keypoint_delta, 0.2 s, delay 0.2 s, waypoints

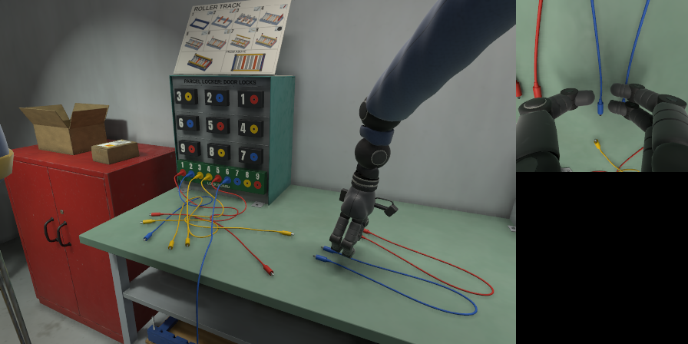R 240 430 683, -9 99 7, -62 0 -78, 22, tips 0 -23 158, 15 22 160, -15 21 160. Base. Camera 464, 0 31 95, 100 -1 0

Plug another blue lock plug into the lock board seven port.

R500503501505500503499500496t500500500i500500500m500500500 B500500500
